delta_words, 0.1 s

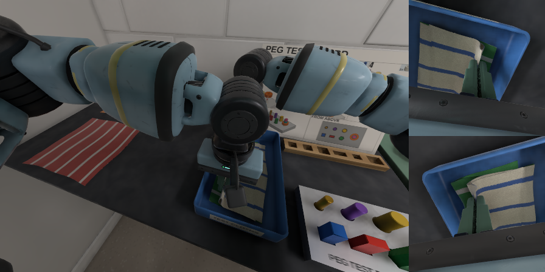R 107 312 334, -1 100 1, 94 1 -33, 2. L 46 312 162, 0 100 -1, -95 0 31, 2. Base. Head 6 43. Camera 362, 0 68 73, 100 0 0

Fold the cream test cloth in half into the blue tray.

R left 8 down 9 away 3 open 1 L left 8 down 9 away 3 tipaway 0 open 1
